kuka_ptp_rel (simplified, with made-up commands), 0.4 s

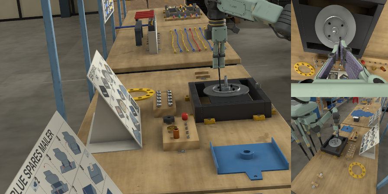R joints -70 113 65 124 57 95 112, 571 -7 184, 2 -2 -100, -13 99 -2, 4. Torso joints 618. Base. Camera 797 1758 614, 4 -96 -29, -100 -1 -9

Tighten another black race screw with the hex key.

PTP_REL {A1 0.18, A2 -0.30, A3 -0.55, A4 0.49, A5 1.13, A6 1.24, A7 -51.00}
GRIP(0.0)
SET_torso({t1 -0.8})
